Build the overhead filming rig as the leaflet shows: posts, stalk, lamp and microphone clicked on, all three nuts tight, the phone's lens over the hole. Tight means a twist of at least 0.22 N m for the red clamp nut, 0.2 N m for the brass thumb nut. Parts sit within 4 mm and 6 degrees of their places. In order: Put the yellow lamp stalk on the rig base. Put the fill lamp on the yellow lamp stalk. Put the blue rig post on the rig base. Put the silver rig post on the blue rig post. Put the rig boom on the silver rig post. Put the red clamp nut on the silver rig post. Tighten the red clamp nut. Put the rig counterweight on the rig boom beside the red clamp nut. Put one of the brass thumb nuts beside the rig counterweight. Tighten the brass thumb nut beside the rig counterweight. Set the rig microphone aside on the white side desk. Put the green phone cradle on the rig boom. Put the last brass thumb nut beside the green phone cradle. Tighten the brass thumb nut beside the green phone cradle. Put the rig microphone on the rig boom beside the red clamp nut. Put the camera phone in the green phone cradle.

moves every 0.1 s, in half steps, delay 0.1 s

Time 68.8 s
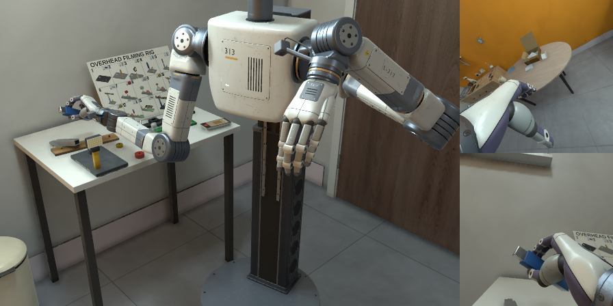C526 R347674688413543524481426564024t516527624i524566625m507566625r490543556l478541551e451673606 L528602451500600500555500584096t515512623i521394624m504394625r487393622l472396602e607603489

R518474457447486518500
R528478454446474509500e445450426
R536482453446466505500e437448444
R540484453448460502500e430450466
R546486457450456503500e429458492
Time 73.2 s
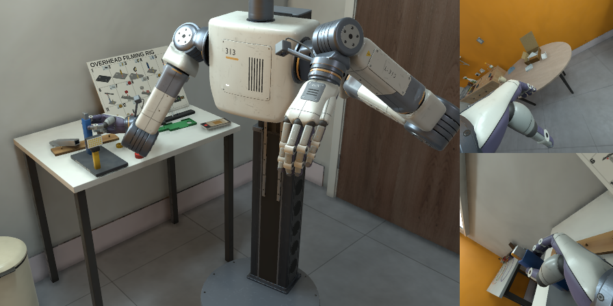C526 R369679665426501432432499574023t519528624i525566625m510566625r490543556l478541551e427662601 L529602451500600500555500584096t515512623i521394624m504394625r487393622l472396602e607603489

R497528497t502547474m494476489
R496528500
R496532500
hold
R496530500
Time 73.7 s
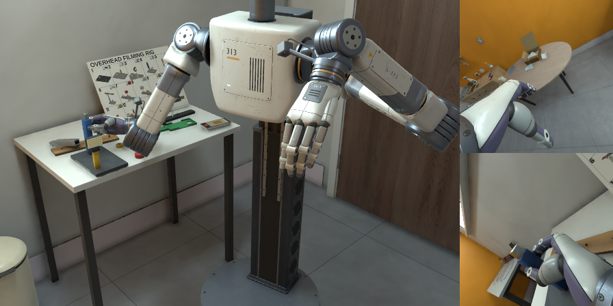C526 R369680665426501432432498574023t522528624i525566625m509566625r490543556l478541551e428663602 L530602451499600500555500584096t515512623i521394624m504394625r487393622l472396602e607603489

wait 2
R496526500
R496520500
R496516500
R497510499
R497504499
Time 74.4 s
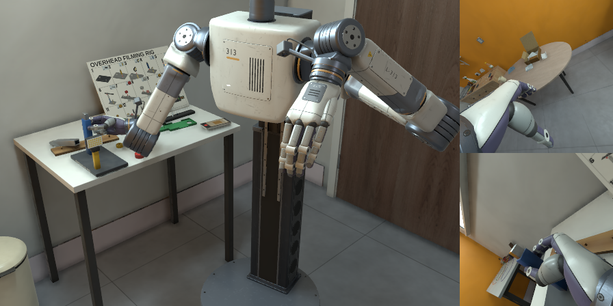C526 R369681665426501433433498574023t523527624i524566625m509565625r490543556l478541551e428663602 L529602451499600500555500584096t515512623i521394624m504394625r487393622l472396602e607603489

R497500499
R500496500
R500492500
R500490500
R500488500
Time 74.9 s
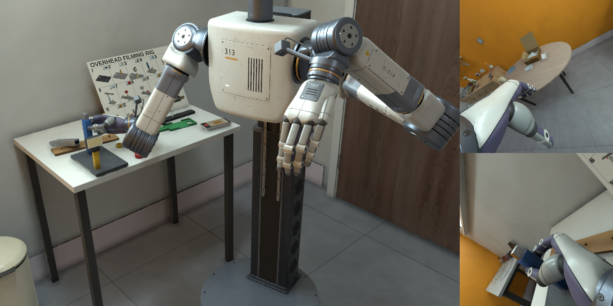C526 R369680665426502432432500574023t520528624i523566625m508566625r490543556l478541551e428663601 L528602451500600500555500584096t515512623i521394624m504394625r487393622l472396602e606603489

R500490500
Rt505548474m497475488
hold
hold
hold
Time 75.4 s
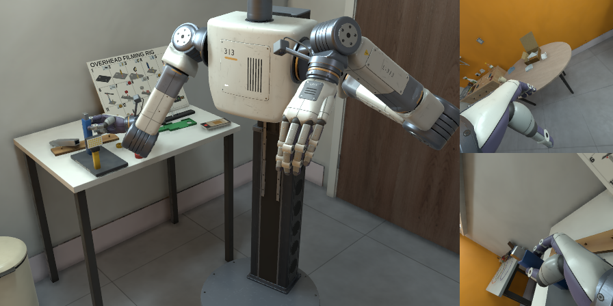C526 R369680665426503432432501574023t519527624i523565625m511565625r490543556l478541551e428663600 L528602451500600500555500584096t515512623i521394624m504394625r487393622l472396602e606603489

R502498499500500500500
hold
Rt506548474i497476491
R502496499
hold
R502498499500500500500
hold
Rt507548473m494475487
hold
Rt504532488i498485495m496483493
Rt500506499i500497499m499497499
Rt500498500i500502500m501501500
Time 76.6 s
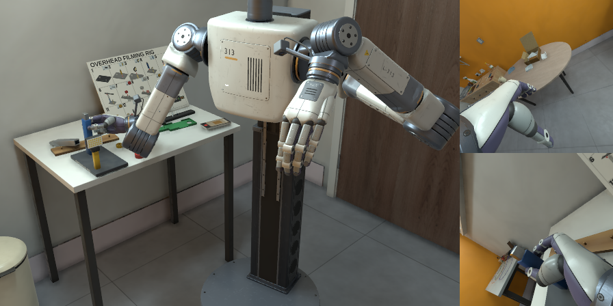C526 R369680665426503432432501574023t520527624i523565625m510566625r490543556l478541551e428663601 L528602451500600500555500584096t515512623i521394624m504394625r487393622l472396602e606603489

Rt500497500i500504500m502504500
Rt500493499i500507500m501507499r500499501l500499501
Rt498495499i500507500m498505499r500499502l501498503
R500502500t497498500i500502500m498502500r500498506l500498505
Rt497501500i500499500r500499504
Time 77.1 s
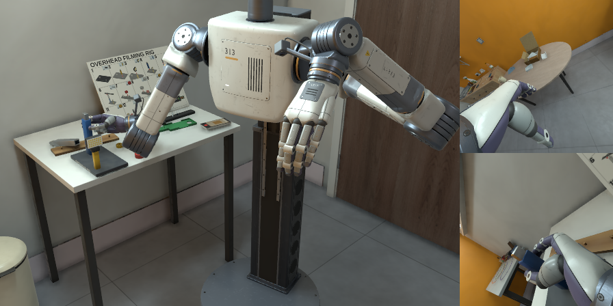C526 R369679665426503432432501574037t519520624i524572625m510572625r490542557l478540552e428663601 L528602451500600500555500584096t515512623i521394624m504394625r487393622l472396602e607603489

R503492503501500502500t498496500i500504500m497505500r500499507
R512468510r500499505l501500502
R519444516503502503500t499496500m498504500e480488503
R521428516506506504500l501500502e457470499
R517416505511514507500r500500501l500500502e446454480
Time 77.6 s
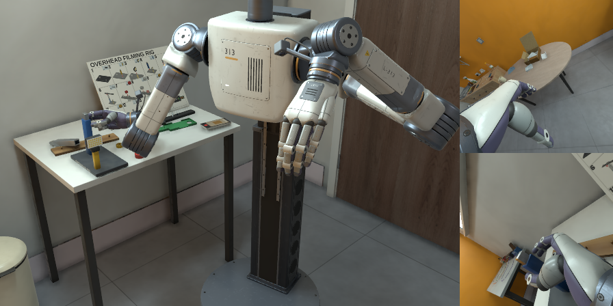C526 R371674666426502433433500574045t516517624i524577625m506577625r490540565l479539557e427662601 L528602451500600500555500584096t515512623i521394624m504394625r487393622l472396602e606603489

R507398485521524511500e454442445
R495390468531536514500e465428411
R477398461535544513500l500500501e475412392
R456418463534550506500e471384387
R434448471530554500500e464356398
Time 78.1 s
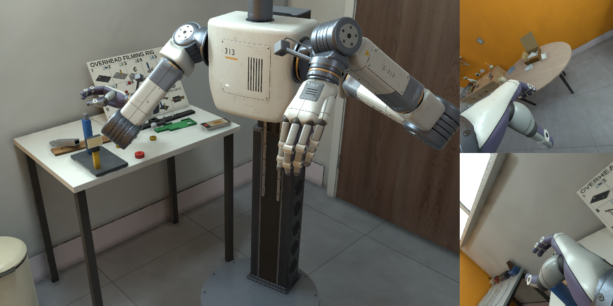C526 R371650663412507453453479586046t515516624i524577625m506577625r490540566l479539559e416646586 L528602451500600500555500584096t515512623i521394624m504394625r487393622l472396602e607603489

R418482481522556490500e474352413
R409510491514556480500e488370434
R408528498507554472500
R408540504500554466500
R412544511496550459500
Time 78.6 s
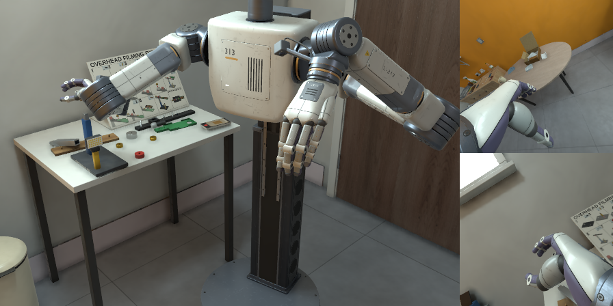C526 R351646661403523500492465594046t515516624i524577625m506577625r490540566l478539560e411614566 L528602451500600500555500584096t515512623i521394624m504394625r487393622l472396602e606603489

R420546519490546455500
R429544528485540452500e484492514
R441546537478532451500
R453546545472524446500e468530546
R472548557467516446500e443486570
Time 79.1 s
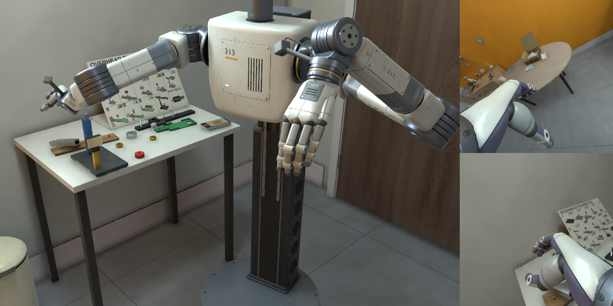C526 R333658668424558529516473595046t515516624i524577625m506577625r490540566l478539560e407607568 L528602451500600500555500584096t515512623i521394624m504394625r487393622l472396602e606603489

R487554562462512448500e427446591
R502564563459512453500e425444609
R507570555458514456500
R508574546459520458500
R509570535464526460500
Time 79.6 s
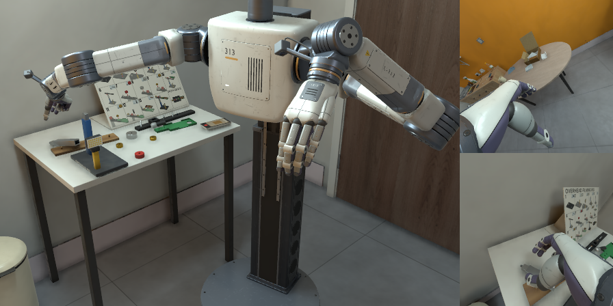C526 R331674682459590511521497598046t515516624i524577625m506577625r490540566l478539560e392602590 L528602451500600500555500584096t515512623i521394624m504394625r487393622l472396602e607603489

R508564527470526464500
R507550519476522470500
R505532513484514480500
R502518506491508488500
R501508502496504495500
